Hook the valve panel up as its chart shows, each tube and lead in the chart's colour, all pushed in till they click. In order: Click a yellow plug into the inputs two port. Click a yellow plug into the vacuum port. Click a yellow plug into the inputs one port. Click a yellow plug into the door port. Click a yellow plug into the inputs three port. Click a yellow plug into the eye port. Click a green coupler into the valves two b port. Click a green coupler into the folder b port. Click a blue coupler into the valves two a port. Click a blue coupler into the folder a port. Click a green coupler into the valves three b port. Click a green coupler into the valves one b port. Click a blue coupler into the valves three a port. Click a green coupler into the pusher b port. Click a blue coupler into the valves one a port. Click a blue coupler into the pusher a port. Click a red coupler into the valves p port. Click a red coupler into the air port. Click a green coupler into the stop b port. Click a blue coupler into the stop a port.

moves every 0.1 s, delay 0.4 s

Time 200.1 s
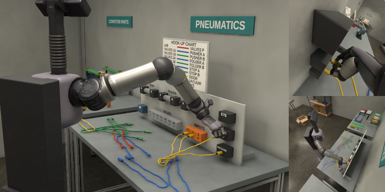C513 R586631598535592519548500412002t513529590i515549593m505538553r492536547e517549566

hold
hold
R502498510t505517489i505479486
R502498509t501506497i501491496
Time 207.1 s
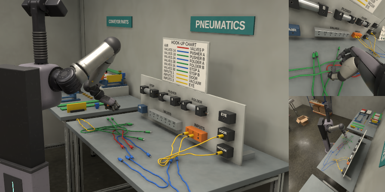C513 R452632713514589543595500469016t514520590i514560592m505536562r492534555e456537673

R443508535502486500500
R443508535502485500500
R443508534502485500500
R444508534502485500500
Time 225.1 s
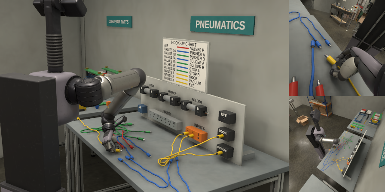C513 R467660623545587478457500410003t514527592i516546592m505538553r492536546e491568624

Rt500488499i498519499m500498507r500497506
Rt500486500i498519499m500499507r500498506
Ri498512500m500500506r500500505
Rt499496500i499504500
Rm500500501r500501501
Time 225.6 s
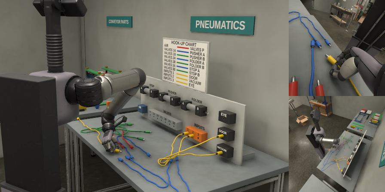C513 R467660623545587478457500410011t514523590i515554592m505537557r492534551e491568624

R499498500
R499495500
R499490500
R499484500
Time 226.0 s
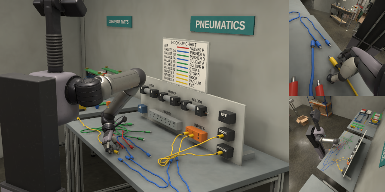C513 R467660623545587478457500410026t513513591i513566591m505537563r492534556e491568624

R498479502t501504500i501496500
R494478507t501505500i501495500
R490480513i501495500
R489486516t500502500i500496500
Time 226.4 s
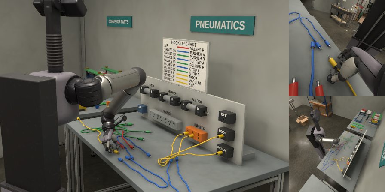C513 R467657623545587479457500410026t513513591i513566591m505537562r492534556e492566623

R489490515t500501500i500498500
R493494510t500501500
Rt500499500i500498500
Rt500504499i501494498m500500498r500500498
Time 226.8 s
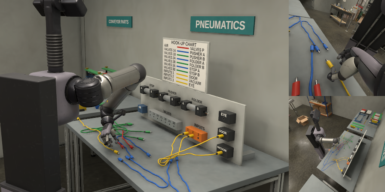C513 R465650626545587479457500410018t514518591i514560591m505537562r492534556e491562623

Rt500501500i500501500m499500500r500499500
R499500500i500502500m500500501r500500501
Rm500500501r500500501
hold
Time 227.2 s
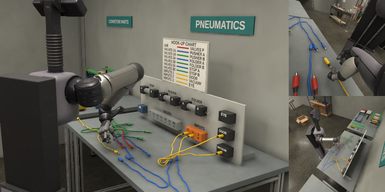C513 R463649629545587478457500410016t514519590i514557591m505537562r492534555e489562624

R500500499500502500500
R501501498500504500500
R503503496500509500500
R505506493500513500500
R506508491500518500500
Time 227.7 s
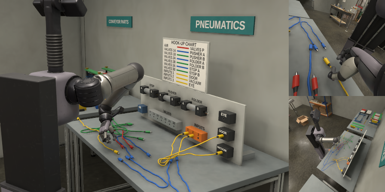C513 R463649629545587478457500410016t514520591i514559591m505536562r492534556e489562624

R507509490500520500500
R508509489500521500500
R507509489500521500500
R506510491500518500500
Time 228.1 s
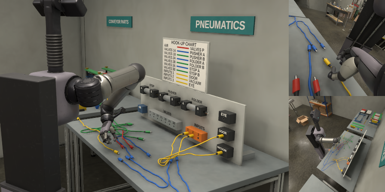C513 R464651627543587474448500415016t514520591i514559591m505536562r492534556e492563622

R504512493500514500500
R503514496500508500500
R501515498
R500513499
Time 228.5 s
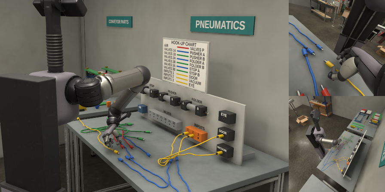C513 R467654623535587464428500430016t514520591i514559591m505536562r492534556e498565616

R499510500
R499506500
hold
hold
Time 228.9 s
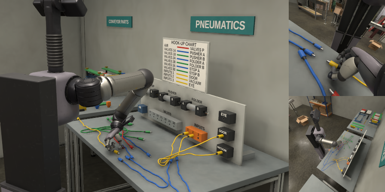C513 R468659622531587461422500438016t514520591i514559591m505536562r492534556e499569615

hold
Rt501505500i500496501
hold
Ri501495500
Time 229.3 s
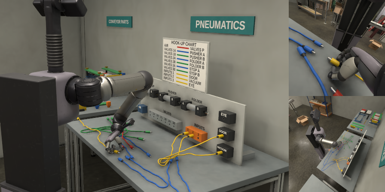C513 R468661622531587461422500438016t514520591i514559591m505536562r492534556e499570616

Rt500502500i501495500
Ri501495500
Rt500502500i500495500
Rt500503500i500495500
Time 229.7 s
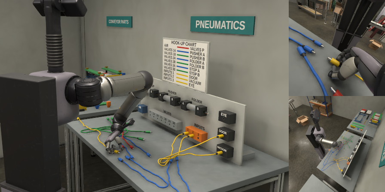C513 R468661622531587461422500438010t514523591i514556592m505536562r492534556e499570616

Rt500500499i500499500
Rt501509496i502490495m500500499r500500499
R499500500t502518490i504482488m500500497r500500497
Rt503524485i505478482
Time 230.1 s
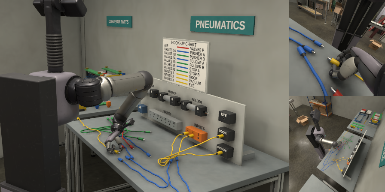C513 R468661622531587461422500438006t514525591i515550592m505536562r492534556e499570616

Ri505478483m500500497
Rt504523485m500500497r500500498
Rt504523485r500500498
Rt504523485m500500497r500500498
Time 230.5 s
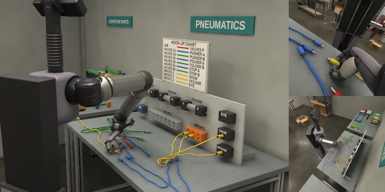C513 R468661622531587461422500438003t514527590i516548591m505537560r492534553e499570616

hold
Rm500500498r500500498
hold
Rm500501498r500501498
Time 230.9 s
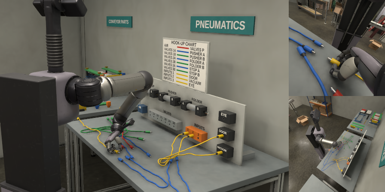C513 R468661622531587461422500438002t515528590i516548591m505537556r492534551e499570616

hold
R499498500
R499495499
R501488497r500501499
R504481495
R508475491
R511470487
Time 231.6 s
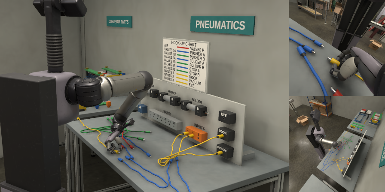C513 R468661622531587461422500438003t515528590i516548592m505538553r492535548e499570616

R515469481
R519471475499499498500e515480470
R524476467497497497500
R530481458496495496500
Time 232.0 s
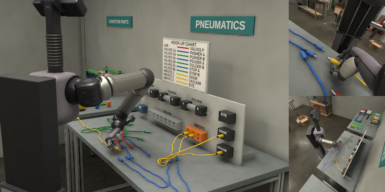C513 R470655620531587461422500438003t515528590i515548592m505538553r492536547e502564611

R533485453495493495500
R535487450494492494500
R536487449494492494500
R537487448494492493500
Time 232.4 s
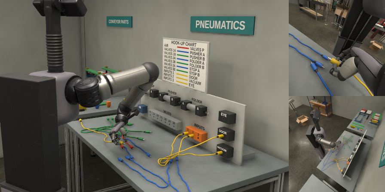C513 R477645611533586460423500436003t515528590i515548592m505538553r492536547e507557600

R537487448495492493500
R537488447495492493500
R537488447495492493500
R537488447495492493500
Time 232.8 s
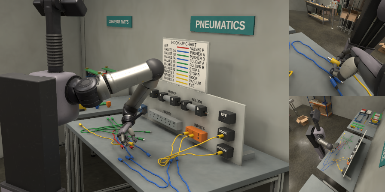C513 R491640592543580459430501429003t515528590i515548592m505538553r492536547e511551586

R537488448495492494500
R537487448496491494500
R535487452496491493500
R532487461496490492500e484473498
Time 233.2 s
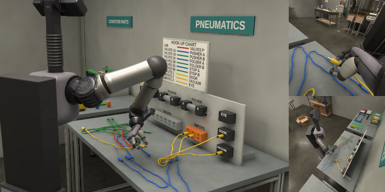C513 R503637576552575459436502423003t515528590i515548592m505538553r492536547e511547570

R525489478496489492500e489479514
R518490499496487491500e495488522
R511491517496486491500
R507492529497485492500
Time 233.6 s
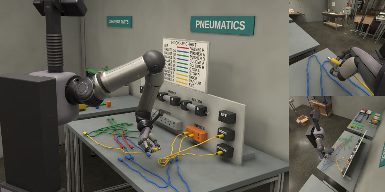C513 R516633559561570462444503417002t515528590i515548592m505538553r492536547e506538562

R505493533498484493500
R504493535500484494500
R504493536501483496500
R504492536501483498500
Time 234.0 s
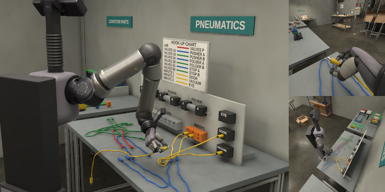C513 R522629558573561469457504410002t515528590i515548592m505538553r492536547e505536569

R504492535501483500500
R504492535502483502500
R504492535502483503500
R505491535502483505500
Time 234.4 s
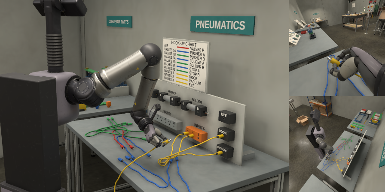C513 R524627571581557483476506403002t515528590i515548592m505538553r492536547e505536576

R505491536502483507500
R505491535501483509500
R506492536501482510500
R507495535500483511500e495493490
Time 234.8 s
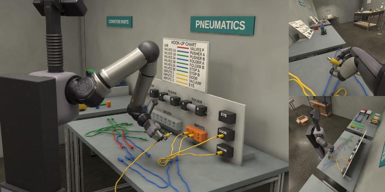C513 R526625583581559501496508400002t515528590i515548592m505538553r492536547e503533579

R511502535499484511500e500500494
R515513535499486511500
R520524535499487509500
R524534536499489508500
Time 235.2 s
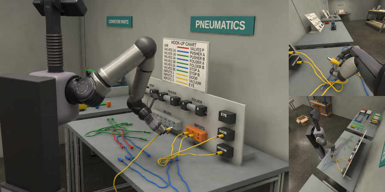C513 R528622596573567517515509402002t515528590i515548592m505538553r492536547e500529577

R527540535498490508500
R528543535498491508500
R529541533498491508500
R531537531498491507500
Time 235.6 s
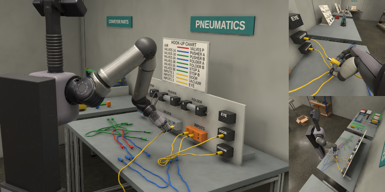C513 R533627608560575527530511405002t515528590i515548592m505538553r492536547e503534580

R532529527499491506500
R531520523499493505500
R526511518499495503500
R519504513
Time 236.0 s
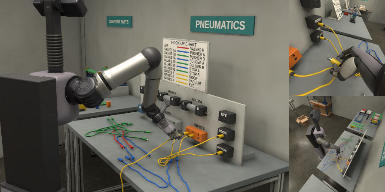C513 R544644621548582531540511409002t515528590i515548592m505538553r492536547e507545589

R511501507t504524484i506477482r500501499
R505499503
hold
R500499501501500500500
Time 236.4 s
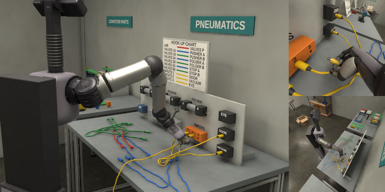C513 R553649628542584533545512411002t515528590i515548592m505538553r492536547e509552593

hold
R499499500
hold
hold
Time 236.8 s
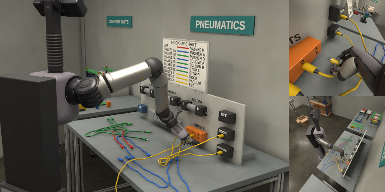C513 R555650629542584533545512412002t515528590i515548592m505538553r492537546e509552593

hold
hold
hold
hold
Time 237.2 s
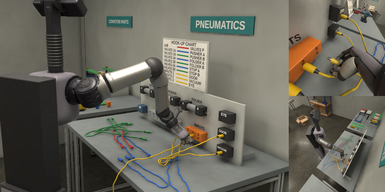C513 R555650629542584534545513412002t515528590i515548592m505538553r492537546e509552593

hold
hold
hold
hold
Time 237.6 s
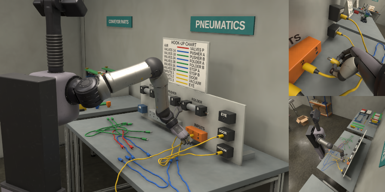C513 R555650629542584534545513412002t515528590i515548592m505538553r492537546e509552593

hold
hold
hold
hold
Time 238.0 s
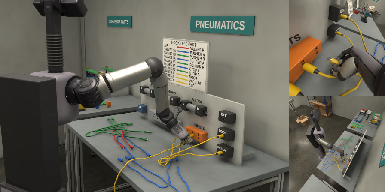C513 R555650629542584534545513412002t515528590i515548592m505538553r492537546e509552593

hold
hold
hold
hold
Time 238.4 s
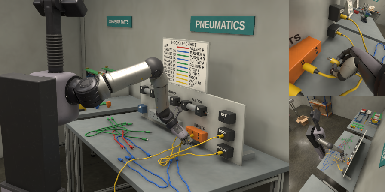C513 R555650629542584534545513412002t515528590i515548592m505538553r492537546e509552593

hold
hold
hold
hold
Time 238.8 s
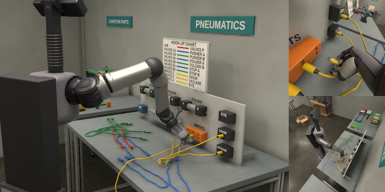C513 R555650629542584534545513412002t515528590i515548592m505538553r492537546e509552593

hold
hold
hold
hold
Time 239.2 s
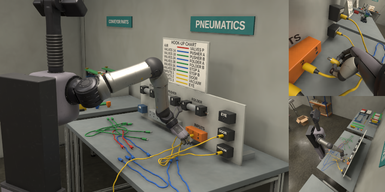C513 R555650629542584534545513412002t515528590i515548592m505538553r492537546e509552593

R500499501
R501499502
R503498503
R504498504500500499500
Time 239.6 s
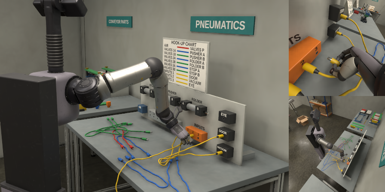C513 R555650629542584534545513412002t515528590i515548592m505538553r492537546e509552593

R505498504
R504499504500499499500
R504499503500499499500
R504498503
